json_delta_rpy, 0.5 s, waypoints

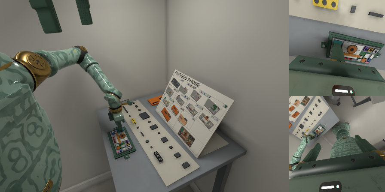R 344 54 598, 0 0 -100, 0 -100 0, 110. L 259 416 35, 0 -1 -100, 44 -90 0, 0. Base. Camera 479 -217 603, -9 86 -50, 100 5 -8

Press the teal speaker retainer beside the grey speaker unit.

{"right": {"position": {"x": 0.0, "y": -0.2, "z": 0.0}}, "left": {"position": {"x": -0.6, "y": 0.0, "z": -10.8}}, "base": {"forward": -0.1, "left": 0.0, "turn_left": 0.0}}
